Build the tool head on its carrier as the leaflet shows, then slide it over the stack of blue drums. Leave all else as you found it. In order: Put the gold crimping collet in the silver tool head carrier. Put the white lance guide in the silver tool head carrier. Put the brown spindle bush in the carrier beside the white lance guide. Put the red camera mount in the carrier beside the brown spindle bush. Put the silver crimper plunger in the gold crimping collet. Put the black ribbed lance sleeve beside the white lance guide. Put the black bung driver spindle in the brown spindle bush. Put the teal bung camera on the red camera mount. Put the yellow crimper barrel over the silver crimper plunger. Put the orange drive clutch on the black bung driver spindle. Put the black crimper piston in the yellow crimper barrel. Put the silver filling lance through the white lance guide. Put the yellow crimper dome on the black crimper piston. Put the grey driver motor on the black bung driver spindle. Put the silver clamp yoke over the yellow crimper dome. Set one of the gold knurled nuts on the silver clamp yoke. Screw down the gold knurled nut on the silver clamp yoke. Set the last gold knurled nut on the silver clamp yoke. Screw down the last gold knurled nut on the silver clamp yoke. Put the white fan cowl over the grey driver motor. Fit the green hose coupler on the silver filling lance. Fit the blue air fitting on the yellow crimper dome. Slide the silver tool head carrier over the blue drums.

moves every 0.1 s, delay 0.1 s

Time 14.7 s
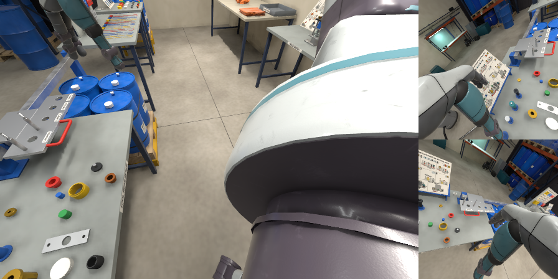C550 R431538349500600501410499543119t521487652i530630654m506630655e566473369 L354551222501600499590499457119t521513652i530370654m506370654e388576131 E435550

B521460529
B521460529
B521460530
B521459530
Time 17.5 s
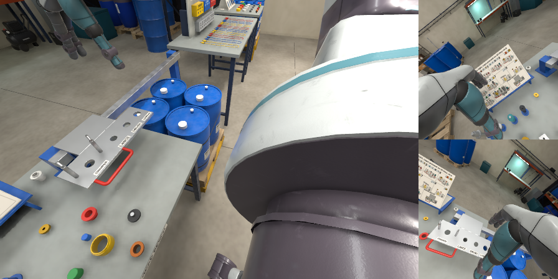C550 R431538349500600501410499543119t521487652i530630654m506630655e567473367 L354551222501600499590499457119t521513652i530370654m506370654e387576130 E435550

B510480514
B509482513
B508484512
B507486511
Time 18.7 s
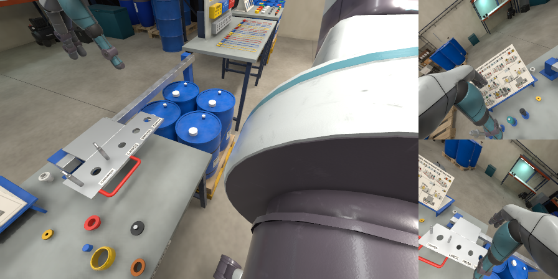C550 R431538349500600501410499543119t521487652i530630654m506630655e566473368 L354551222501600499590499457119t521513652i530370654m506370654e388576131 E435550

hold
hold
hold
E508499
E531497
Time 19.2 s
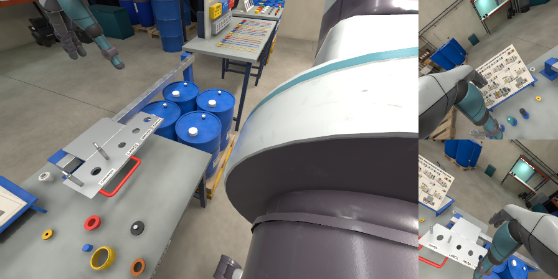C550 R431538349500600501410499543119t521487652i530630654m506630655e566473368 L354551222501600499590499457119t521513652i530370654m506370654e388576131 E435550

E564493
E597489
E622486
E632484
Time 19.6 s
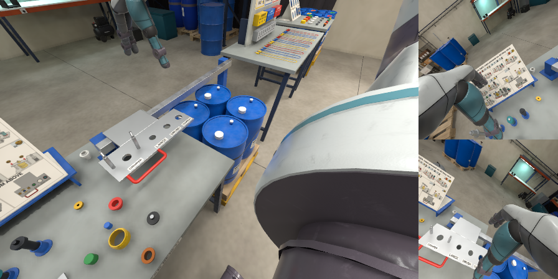C548 R466539362500600501425499566119t521487652i530630654m506630655e602473344 L358552262500600499575499434119t521513652i530370654m506370654e364577165 E451548

E627485
E606487
E572491
hold
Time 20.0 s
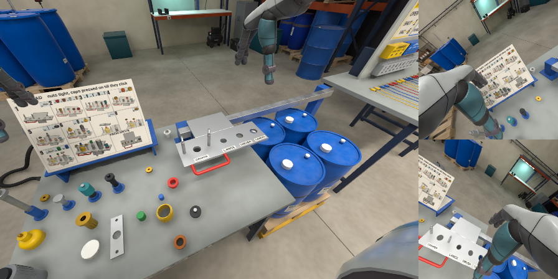C545 R536540360500600501468499595119t521487652i530630654m506630655e645475277 L393553327500600499532499405119t521513652i530370654m506370654e350578240 E481545

hold
hold
hold
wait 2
L498500499
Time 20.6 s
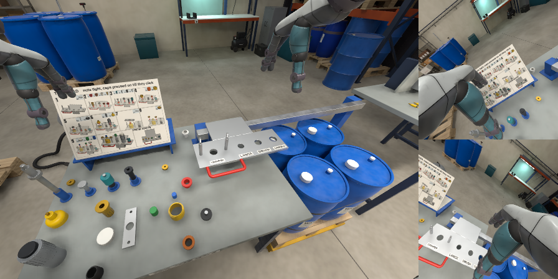C544 R548540356500600501476499597119t521487652i530630654m506630655e649475264 L402553336500600499524499403119t521513652i530370654m506370654e352579253 E486544

L489500497e489492485
L478500493e479482468
L463499488e470473449
L453499484e472477443
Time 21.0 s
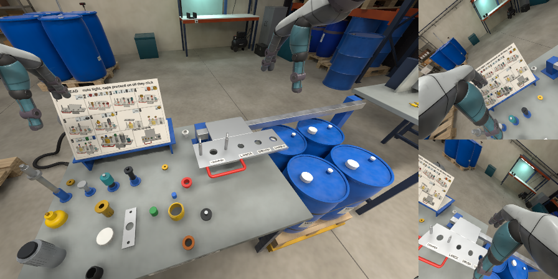C544 R548540356500600501476499597119t521487652i530630654m506630655e649475264 L397554335499600499524499403119t521514652i530370654m506370654e347575246 E486544

L448500483e479486445
L447500484
L447500484
L447500483
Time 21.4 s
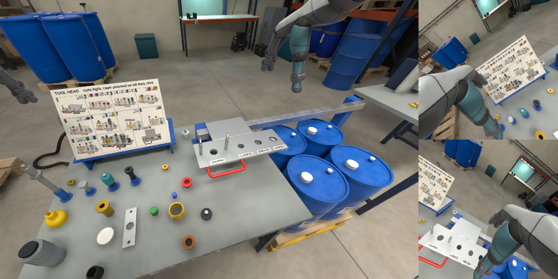C544 R548540357500600501476499597119t521487652i530630654m506630655e649475264 L376553329500600499524499403119t521514652i530370654m506370654e338567224 E486544

L447500483501499500500
L448500483
L450500484
L455499486
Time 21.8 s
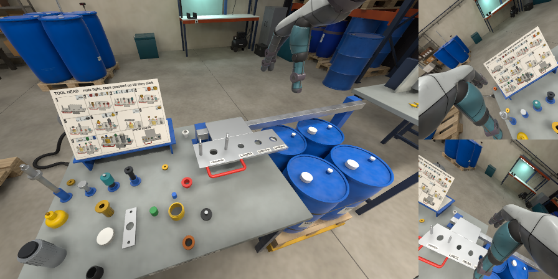C544 R548540356500600501476499597119t521487652i530630654m506630655e649475264 L354554321500600500524500403119t521514652i530370654m506370654e334561204 E486544

L466500490
L478500493
L489500497
L497500499
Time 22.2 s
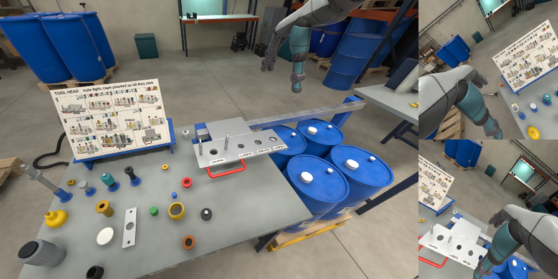C544 R548540356500600501476499597119t521487652i530630654m506630655e649475264 L338553317501600500524500403119t521514652i530370654m506370654e333555193 E486544

hold
hold
hold
R501500500
R503500500500501500500
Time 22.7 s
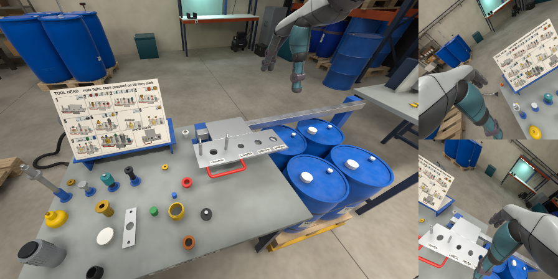C544 R548540356500600501476499597119t521487652i530630654m506630655e649475264 L337553316500600500524500403119t521514652i530370654m506370654e333555192 E486544

R506501501500502501500
R508501501500502501500
R510502501500503502500
R512502501500503502500
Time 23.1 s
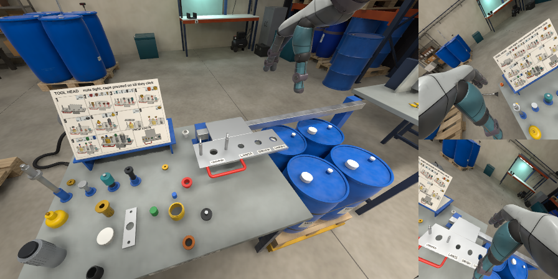C544 R550540357499600501478499598119t521487652i530630654m506630655e651477263 L337553316500600500524500403119t521514652i530370654m506370654e333555192 E486544

R513503501499504502500e508509493
R515504501499504502500e508510493
R516504501500505502500e511514492
R517505501500505503500e512517492
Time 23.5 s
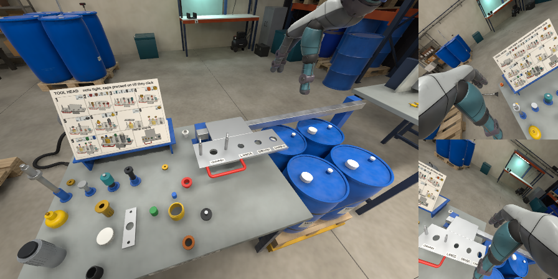C544 R556542357496600500484499599119t521487652i530630654m506630655e654482260 L338553316500600500524500403119t521514652i530370654m506370654e333555192 E486544

R517507500499505503500
R517508500498505504500
R517510501498506504500
R516512501498506504500
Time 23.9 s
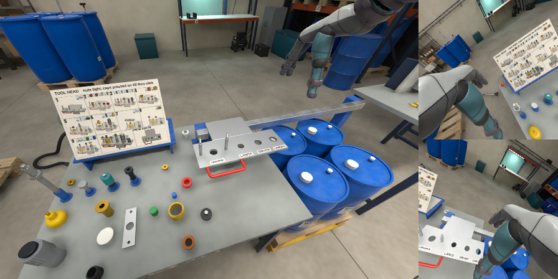C544 R564545357489599499492500600119t521487652i530630654m506630655e662494257 L337553316500600500524500403119t521514652i530370654m506370654e333555192 E486544

R515513500498506504500
R513514500498505504500
R510516500498505505500
R508518500498505505500
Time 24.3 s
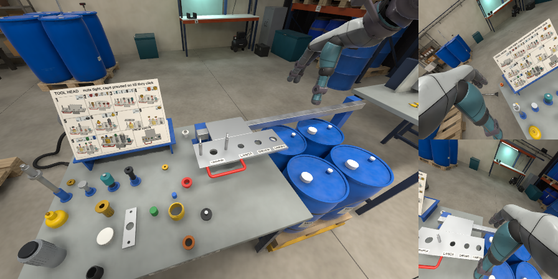C544 R569550357483599498500502600119t521487652i530630654m506630655e665504255 L337553316500600500524500403119t521514652i530370654m506370654e333555192 E486544

R505518500497504505500e507532502
R501519500497504505500e506535505
R497520501497503505500e504535508
R493520501497502505500e502537511
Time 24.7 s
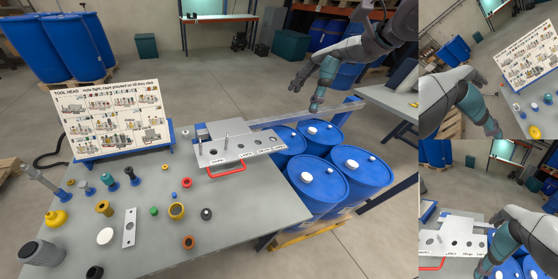C544 R571558357474597495506507600119t521487652i530630654m506630655e669518256 L337553316500600500524500403119t521514652i530370654m506370654e333555192 E486544

R489521501496502505500e500539515
R485521501496501504500e497539518
R481520501496500504500e495538521
R476519501497500504500e492536523
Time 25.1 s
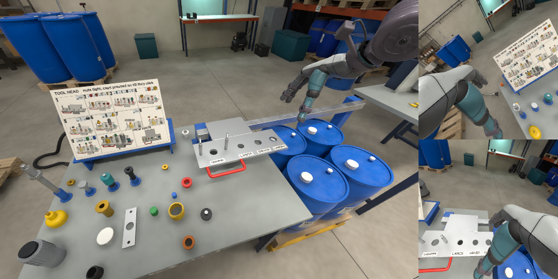C544 R566567358467594491508512599119t521487652i530630654m506630655e669534262 L337553316500600500525500403119t521514652i530370654m506370654e333555192 E486544

R472517502497499504500e490533525
R469516501497498503500e487532528
R466513500498498502500e484528530
R463512499498497502500e483524531
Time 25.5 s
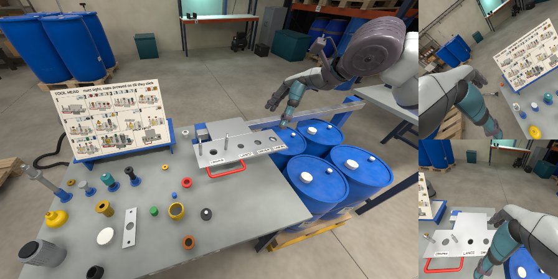C544 R554574358462591486506518598119t521487652i530630654m506630655e664549273 L337554316500600500525500403119t521514652i530370654m506370654e333555192 E486544

R461510498498496501500e481521533
R460508498498496500500e478518535
R458506497499495500500e476514535
R457505496500495499500e473510536
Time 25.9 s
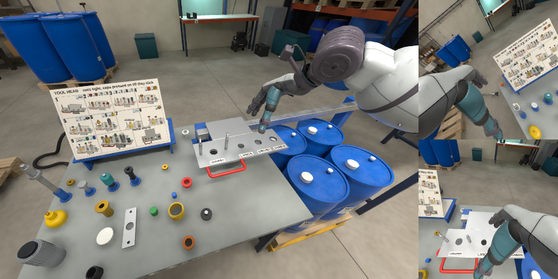C544 R538578357461590481501521598119t521487652i530630654m506630655e656557287 L338553316500600500525500403119t521514652i530370654m506370654e333554192 E486544

R458503494500495498500e473506535
R458501493500495498500e473503534
R459500493501495498500e472500533
R460499492502494497500e471497532
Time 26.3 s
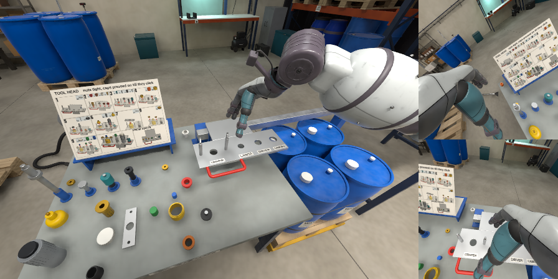C544 R517580355465591478493521598119t521487652i530630654m506630655e641561306 L337553316500600499525499403119t521514652i530370654m506370654e333555192 E486544

R462499491503495496500e470493531
R464498490503495496500e470490529
R466498489503495495500e470488528
R469497490504495495500e469486526
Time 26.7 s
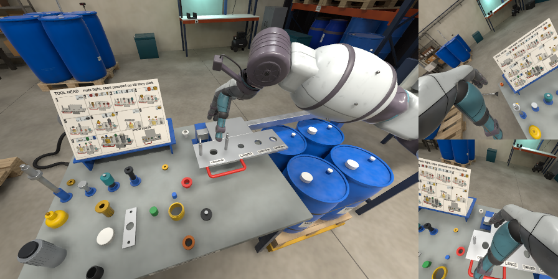C544 R503580351472594479487518598119t521487652i530630654m506630655e631558316 L337554316500600499525499403119t521514652i530370654m506370654e333555192 E486544

R470497490504496495500e471484524
R473497490504496495500e473483521
R475497490504496495500e474482519
R478498491505497495500e475482517
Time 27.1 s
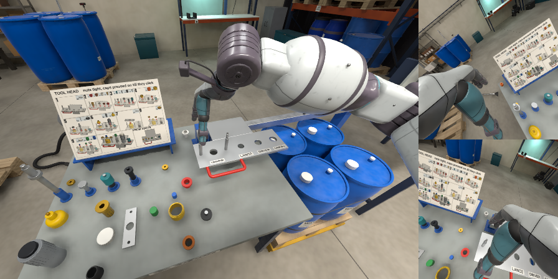C544 R489579347482597483482513597119t521487652i530630654m506630655e616550328 L337554316500600500525500403119t521514652i530370654m506370654e333555192 E486544

R480498492505497495500e476481515
R482498492504497495500e475482514
R484497493504497495500e478482512
R486498494505498496500e480484510
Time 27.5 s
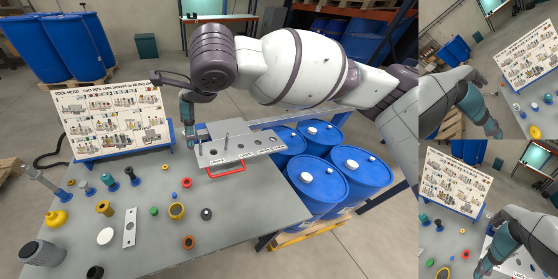C544 R481578343490599489478509597119t521487652i530630654m506630655e605542334 L338553316500600500525500403119t521514652i530370654m506370654e333555192 E486544

R488497495505498496500e482483508
R490500494504498496500e484485507
R491497496503498497500e486485505
R493499497503499497500e488490505
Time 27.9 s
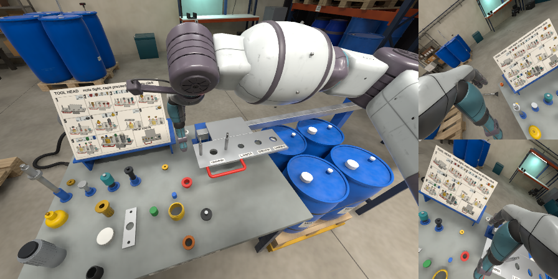C544 R477577342495600495476504597119t521487652i530630654m506630655e600536337 L337553316500600500525500403119t521514652i530370654m506370654e333554192 E486544

R494499497503499498500e489489503
R496500497502499498500e491490502
R497498499502500498500
R498501499
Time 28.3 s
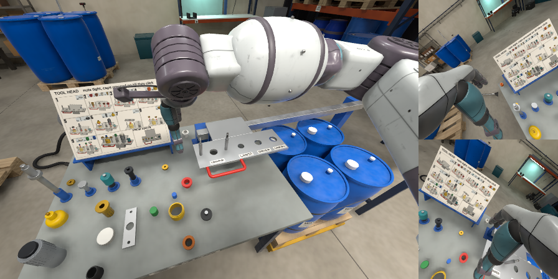C544 R474576341499600499474501597119t521487652i530630654m506630655e595532338 L337553316500600500525500403119t521514652i530370654m506370654e333554192 E486544

hold
hold
hold
hold
R500500499
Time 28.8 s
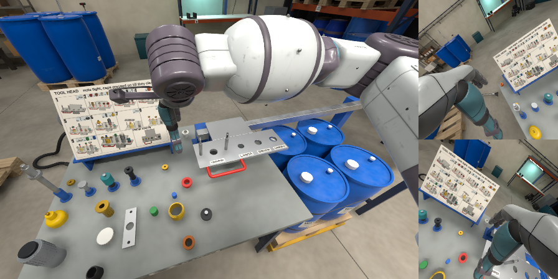C544 R474576340500600500475500597119t521487652i530630654m506630655e594531339 L337553316500600500525500403119t521514652i530370654m506370654e333554192 E486544

Ri501500500m501500500
Ri503500500m502500500
Ri503500500m503500500
hold
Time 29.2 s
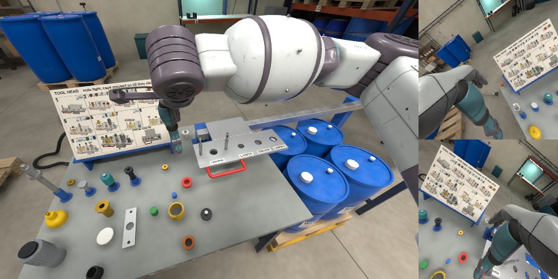C544 R474576340500600500475500597119t521486652i532629654m507630655e594531339 L337553316500600500525500403119t521514652i530370654m506370654e333554192 E486544

hold
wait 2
R493503498500499500500i501497501m500499500
R485508494t500504501i501493501m500496500
R475518490500498500500t500507501i500490501m500492500e472506508
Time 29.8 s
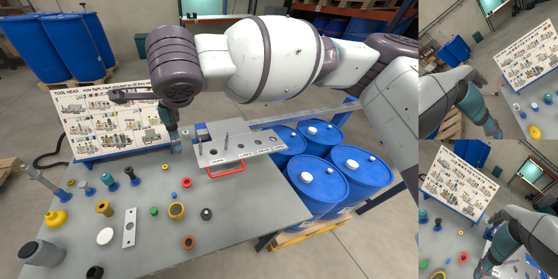C544 R473577340500600500474500597119t521486652i533629654m509630654e592531339 L337553316500600500525500403119t521514652i530370654m506370654e333554192 E486544

R466526486500497500500t500510501i500490500m500490500e464511510
R462531484500497500500t500510500i500490500m500490500e458516510
R460533483501497500500t500510500i500490500m500490500e455518509
R459533483501497500500t500510500i500490500m500489500e453519507
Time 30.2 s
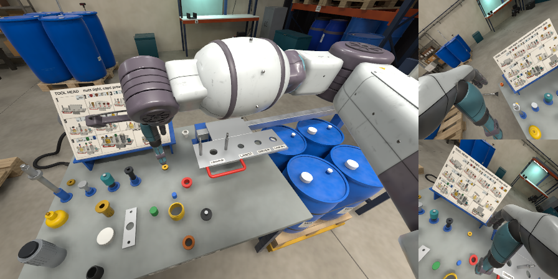C544 R460587335500600500471501596100t522497653i534615655m509619654e578536343 L337554316500600500525500403119t521514652i530370654m506370654e333555192 E486544

R458532483500497501500t500510500i500496500m500489500e455519505
R458532483500497501500t500505500i500496500m500495500e455520502
R458532483500497501500t500504500i500497500m500495500e455520500
R457531483500497501500i500499500m500499500e455519498
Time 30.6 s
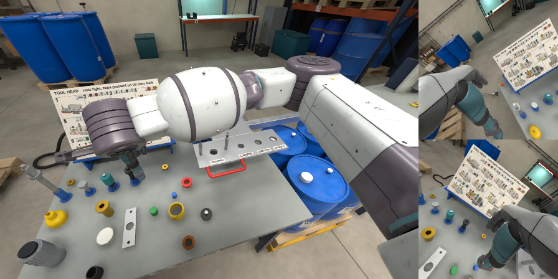C544 R442601327501600500467501594078t522509653i534607655m509607654e558544346 L338554316500600499525499403119t521514652i530370654m506370654e333555192 E486544

R457532484500497501500t500512500i500495500m500494499e457519496
R457530484501497501500t500502500i500499500m500499500
R457531484501497501500t500506500i500496500m500496500
R457531484500496501500t500496500i500501500m500501501e458520489
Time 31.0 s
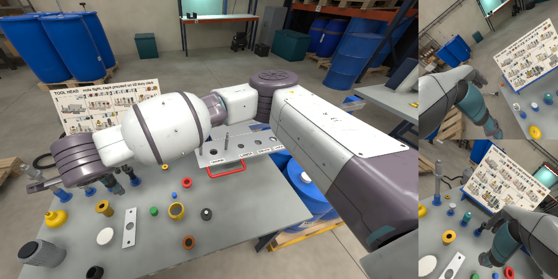C544 R421616319501600500462500593067t522515653i533602655m509603654e533555343 L337553316500600499525500403119t521514652i530370654m506370654e333554192 E486544

R458531485500496501500e460517488
R463528486e465516488
R470525488500498501500
R481517494
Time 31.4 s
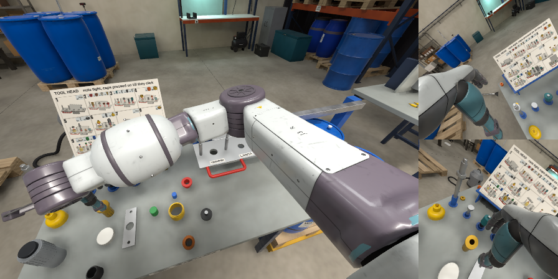C544 R405628314501600500458501591070t522513653i534603655m509603655e520560339 L338553316500600499525499403119t521514652i530370654m506370654e333554192 E486544

R492511498
R498505500
hold
hold
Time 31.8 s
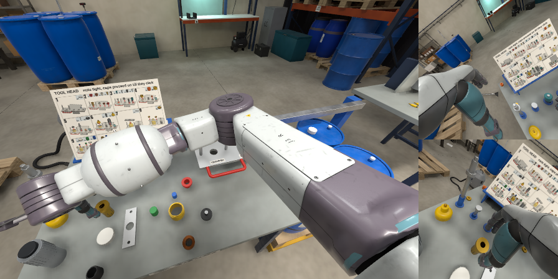C544 R400633312500600500457500590071t522512653i534603655m509603655e515564336 L338553316500600500525500403119t521514652i530370654m506370654e333554192 E486544

hold
hold
hold
R501510500t500502500i500499500m500498500
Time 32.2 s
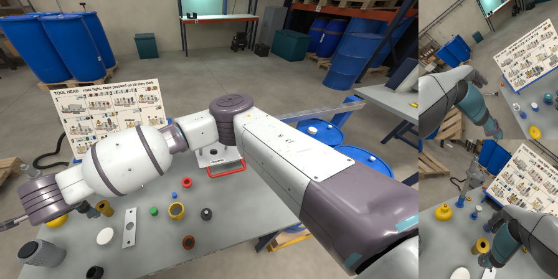C544 R400633312500600500457500590071t522512653i534603655m509603655e516564336 L338553316500600500525500403119t521514652i530370654m506370654e333554192 E486544

R501520500t500505500i500495500m500495500
R500523500t500505500m500495500e500509498
R500517501t500505500i500495500m500494500
R500510500t500504500i500495500m500494500
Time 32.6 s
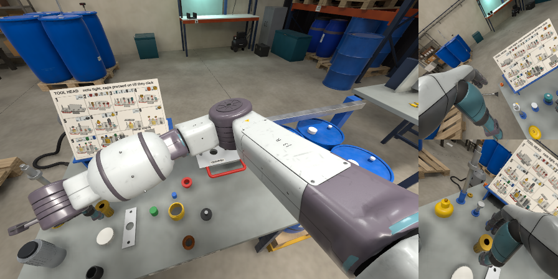C544 R400640312500600500457500590062t522517653i533599655m509599655e516567336 L337553316500600500525500403119t521514652i530370654m506370654e333554192 E486544

Rt500504500i500495500m500494500
Rt500504500i500494500m500494500
Rt500504500i500494500m500494500
Rt499504500i500494500m500494500
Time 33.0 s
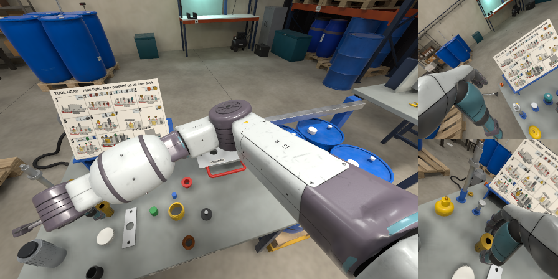C544 R400642312500600500457500590050t522521653i533592655m509591655e516568335 L337553316500600500525500403119t521514652i530370654m506370654e333554192 E486544

Rt499504500i500494500m500494500
Rt500504500i500494500m500494500
Rt500505500i500494500m500500499
Rt500501500i500498500m500498499
